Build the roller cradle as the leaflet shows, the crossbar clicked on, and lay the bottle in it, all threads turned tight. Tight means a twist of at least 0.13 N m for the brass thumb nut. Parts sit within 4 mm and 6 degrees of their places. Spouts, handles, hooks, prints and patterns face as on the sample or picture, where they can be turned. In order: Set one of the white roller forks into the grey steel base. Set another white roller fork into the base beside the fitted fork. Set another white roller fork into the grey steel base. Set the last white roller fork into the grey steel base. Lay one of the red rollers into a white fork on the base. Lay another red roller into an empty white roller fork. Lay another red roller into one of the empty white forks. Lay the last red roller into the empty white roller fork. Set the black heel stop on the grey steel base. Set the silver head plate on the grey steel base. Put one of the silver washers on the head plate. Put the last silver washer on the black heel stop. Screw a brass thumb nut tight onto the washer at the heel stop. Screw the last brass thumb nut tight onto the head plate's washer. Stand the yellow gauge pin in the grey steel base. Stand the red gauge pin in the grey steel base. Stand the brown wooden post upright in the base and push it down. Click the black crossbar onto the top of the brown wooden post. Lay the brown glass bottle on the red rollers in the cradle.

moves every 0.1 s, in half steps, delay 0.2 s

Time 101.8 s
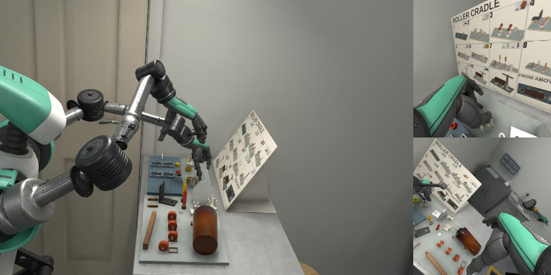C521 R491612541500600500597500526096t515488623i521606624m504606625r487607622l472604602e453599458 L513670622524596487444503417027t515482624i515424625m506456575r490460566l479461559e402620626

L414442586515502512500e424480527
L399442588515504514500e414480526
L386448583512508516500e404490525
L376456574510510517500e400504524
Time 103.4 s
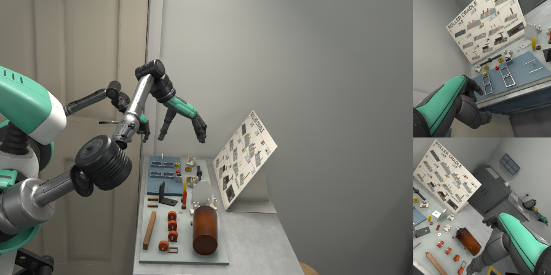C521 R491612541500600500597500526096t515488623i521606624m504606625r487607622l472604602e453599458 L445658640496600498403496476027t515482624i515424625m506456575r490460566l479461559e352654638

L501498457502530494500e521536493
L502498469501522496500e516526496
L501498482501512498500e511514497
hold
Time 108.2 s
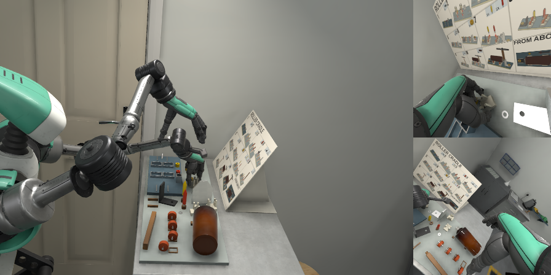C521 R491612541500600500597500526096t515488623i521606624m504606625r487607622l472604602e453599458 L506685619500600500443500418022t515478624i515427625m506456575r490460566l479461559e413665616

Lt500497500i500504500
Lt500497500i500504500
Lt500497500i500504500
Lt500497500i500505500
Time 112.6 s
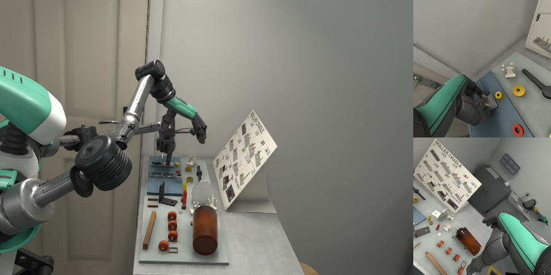C521 R491612541500600500597500526096t515488623i521606624m504606625r487607622l472604602e453599458 L477681655500600500510500400014t515473624i515434625m506455562r490458556l478459551e398657630

Lt500488497i502512497r500499500
Lt500491498i502509498
Lt500497499i500503499r500500499
Lt500501500i499500500r500501500
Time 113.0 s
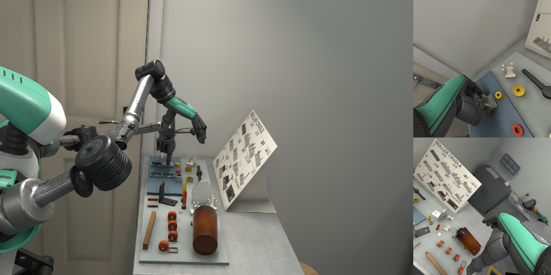C521 R491612541500600500597500526096t515488623i521606624m504606625r487607622l472604602e453599458 L477681655500600500510500400014t515473624i515434625m506455562r490457556l478459551e398657630

Lt500501500i499499500
Lt500502500i500498500
Lt500502500i500498500
Lt500506500i500494500m500500502r500500501l500501501
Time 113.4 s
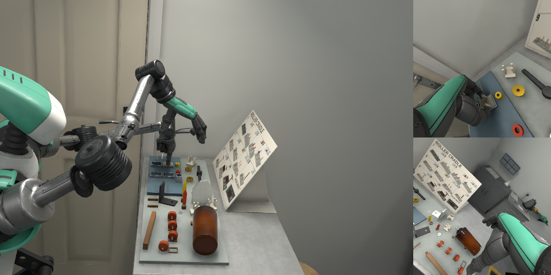C521 R491612541500600500597500526096t515488623i521606624m504606625r487607622l472604602e453599458 L477682655500600500510500400017t515476624i515432625m506455562r490458556l478459551e398657630

Lt500506500i500493500m500501506r500502503
Lm500502507r500501506l501502505
Lm500501507l501501504
Lm500500506r500500503
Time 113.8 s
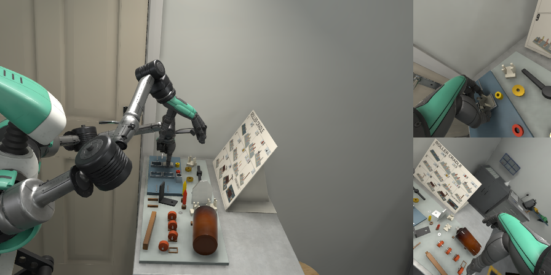C521 R491612541500600500597500526096t515488623i521606624m504606625r487607622l472604602e453599458 L477682655500600500510500400026t515481624i515425625m506456568r490460559l478460553e398657630

Lr500500502l500500504
Lr500500502
Lr500500502l500500503
L498498499m500500501r500500502
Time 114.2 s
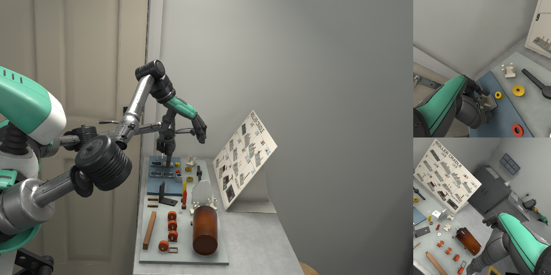C521 R491612541500600500597500526096t515488623i521606624m504606625r487607622l472604602e453599458 L477682655500600500510500400027t515482624i515424625m506457573r490459563l478461558e398657630

R495498495500496500500 L498488499r500500502l501500501
R489496489500492500500 L500472500
R482492476500484500500 L503446497500502500500
R474488466500476500500 L505426491502504501500e514456502
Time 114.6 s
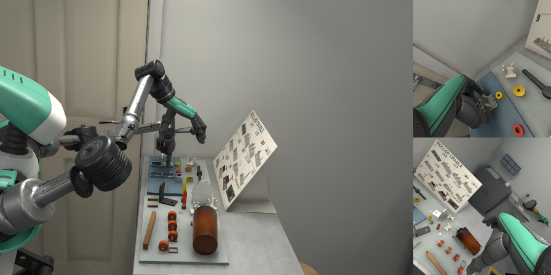C521 R490611540500600500596500529096t515488623i521606624m504606625r487607622l472604602e453599456 L477679655500600500510500400027t515482624i515424625m506457574r490459566l479461559e398656630

R466484457500470500500 L515416475501512502500e516434502
R459482452500466500500 L526418457500522506500e524430496
R458484449500464500500 L537440440500530508500e530452488
R460484450499464502500 L544466429500534508500
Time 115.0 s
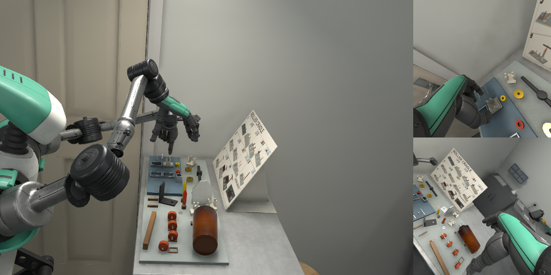C521 R483609532501600500588500548096t515488623i521606624m504606625r487607622l472604602e453601446 L480663650498600501501501400027t515482624i515424625m506457574r490459566l479461560e402645630

R459482452499464502500 L549486426500536508500
R459482452499464502500 L549496426500538508500
R457482451500464500500 L547500426502538509500
R459482452500464500500 L545498425502538507500
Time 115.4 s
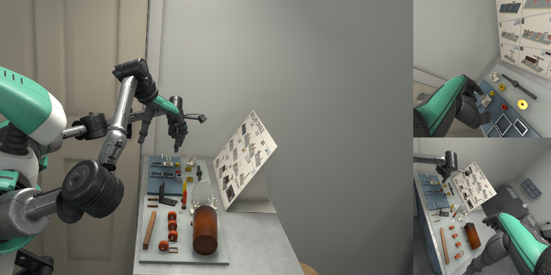C521 R474605522500600500572500569096t515488623i521606624m504606625r487607622l472604602e452605435 L490659635492600503475500403027t515482624i515424625m506457574r490459566l479461560e409642625

R462484456498468501500 L547498426502538507500
R469488462498472501500 L547500426502538507500e531490471
R478490475499480502500 L547502426504538507500e531488469
R486494484500488500500 L545500425504536507500
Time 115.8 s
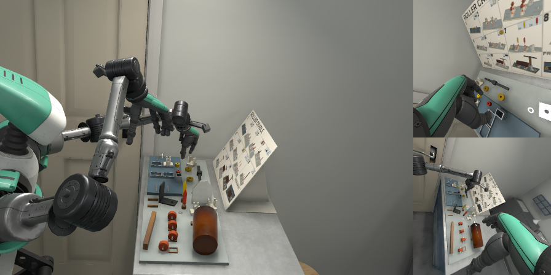C521 R466602513501600499554500584096t515488623i521606624m504606625r487607622l472604602e450608428 L499659619487599508449500414027t515482624i515424625m506457574r490459566l479461560e416641618

L545500425504536507500
R499498498 L547498426505538505500
R500498500499500502500 L545500425505538505500
L545500425507538506500
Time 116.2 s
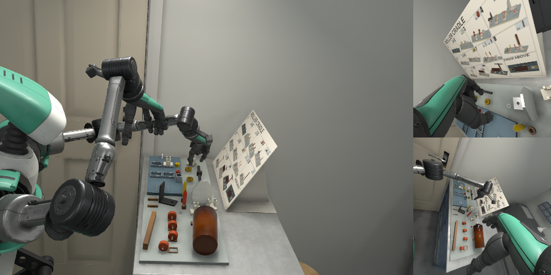C521 R464601511501600499550500587096t515488623i521606624m504606625r487607622l472604602e450609427 L508659604485598515428500430027t515482624i515424625m506457574r490459566l479461560e423639610

L545504425507538504500
L545512427507536504500e524494459
L539528434506532502500e520502466
L532544444504528501500
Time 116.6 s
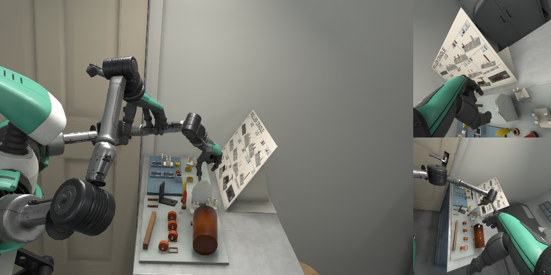C521 R464601511500600499549501587096t515488623i521606624m504606625r487607622l472604602e450609427 L518660588486596524412499452027t515482624i515424625m506457574r490459566l479461560e429638601

L523558463502520501500
L512560480502510501500
L504550493
L501534498500502500500
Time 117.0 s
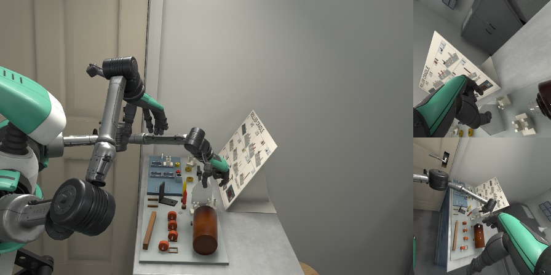C521 R464601511500600499549501587096t515488623i521606624m504606625r487607622l472604602e450609427 L523671580489595528406499466027t515482624i515424625m506457574r490459566l479461560e431642597

L500518500
hold
R498500499
hold
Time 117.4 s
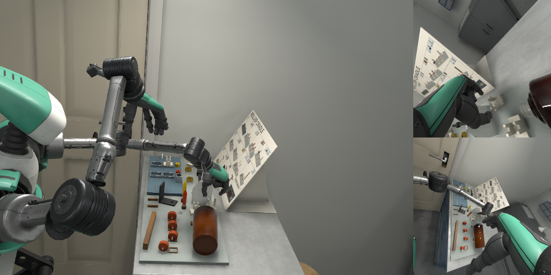C521 R464601511500600499549501587096t515488623i521606624m504606625r487607622l472604602e450609427 L523676580489595528406499467027t515482624i515424625m506457574r490459566l479461560e431645597

hold
hold
L498508499
L498518499
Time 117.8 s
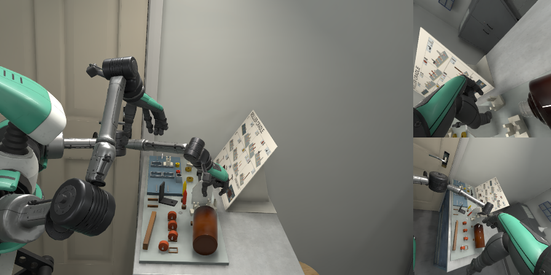C521 R464601511500600499549501587096t515488623i521606624m504606625r487607622l472604602e450609427 L523676580489595528406499467027t515482624i515424625m506457574r490459566l479461560e431645597

L500532500
L500538500
L500534500
L501522498
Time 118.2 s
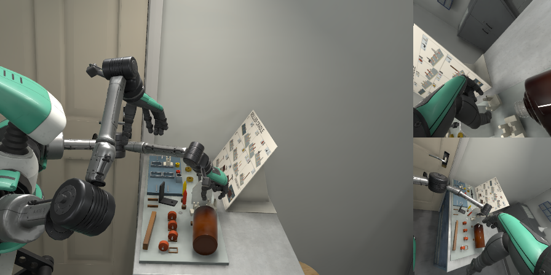C521 R464601511500600499549501587096t515488623i521606624m504606625r487607622l472604602e450609427 L523682579489595528406499466027t515482624i515424625m506457574r490459566l479461560e430648597

L500508500
L498502499
hold
hold
